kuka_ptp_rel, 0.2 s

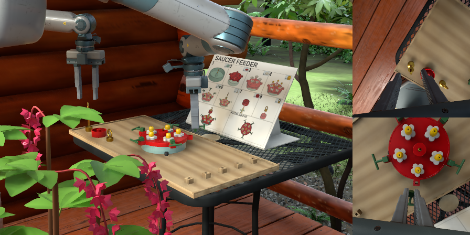R joints 58 44 -80 93 -116 79 -67, 599 -298 826, 3 -4 -100, 89 45 0, 13. L joints 65 31 -86 100 -112 85 87, 571 131 876, 0 0 -100, 31 -95 0, 49. Torso joints 819. Camera -816 -1031 1292, 84 48 -27, 50 -87 0

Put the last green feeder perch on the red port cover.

R: PTP_REL {A1 0.25, A2 -1.17, A3 -0.50, A4 -0.07, A5 -0.57, A6 0.26, A7 -1.10}
R: GRIP(0.0)
